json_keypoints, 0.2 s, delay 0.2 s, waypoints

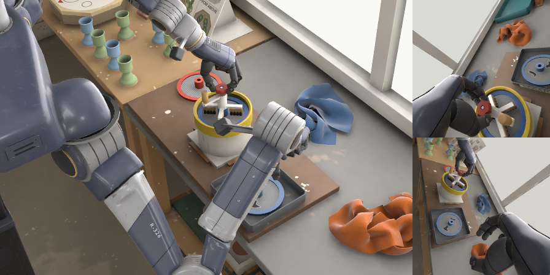R 424 -291 300, 0 0 -100, 71 70 0, 39, tips 15 20 124, 24 74 125, 7 74 125, -10 40 66, -21 39 60. L 523 69 204, 0 0 -100, -80 60 0, 22, tips 16 -28 124, 24 -66 125, 6 -65 124, -10 -42 56, -22 -41 51. Base. Camera -133 -1003 1253, 35 63 -70, 84 -54 -6
{"right": {"points": [423.1, -291.4, 419.8, 402.4, -312.0, 299.6, 444.6, -270.2, 299.9], "thumb": [14.9, 19.6, 124.1], "index": [23.7, 74.0, 125.0], "middle": [6.6, 74.2, 125.4], "ring": [-9.7, 40.0, 66.3], "little": [-21.1, 39.4, 59.6]}, "left": {"points": [523.1, 69.2, 324.0, 506.3, 81.9, 203.9, 540.1, 56.7, 204.0], "thumb": [15.6, -28.2, 123.8], "index": [24.0, -65.9, 125.3], "middle": [6.4, -64.9, 124.4], "ring": [-10.3, -42.0, 56.4], "little": [-21.6, -40.9, 51.3]}, "base": [0.0, 0.0, 0.000]}

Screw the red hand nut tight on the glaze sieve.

{"right": {"points": [422.6, -291.3, 419.9, 402.0, -311.8, 299.8, 444.2, -270.0, 300.0], "thumb": [15.0, 20.1, 124.1], "index": [23.6, 73.4, 125.3], "middle": [6.5, 73.7, 125.4], "ring": [-9.8, 40.9, 65.1], "little": [-20.8, 39.4, 59.7]}, "left": {"points": [523.2, 68.3, 324.2, 515.9, 79.6, 204.2, 530.7, 55.9, 204.3], "thumb": [18.5, -54.3, 114.4], "index": [22.2, -50.5, 120.4], "middle": [5.8, -54.3, 120.4], "ring": [-9.6, -41.6, 56.5], "little": [-21.1, -40.9, 51.2]}}
